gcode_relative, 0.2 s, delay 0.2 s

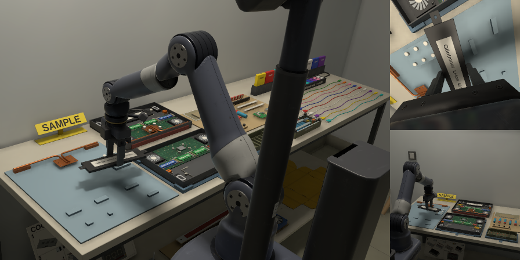R 573 17 89, 0 0 -100, -99 15 0, 55. Base. Camera -409 768 809, 59 -67 -44, -71 -70 10

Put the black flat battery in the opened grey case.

G91 G1 X-17.0 Y-40.8 Z0.4 A0.3 B0.3 C-21.2 S47.2
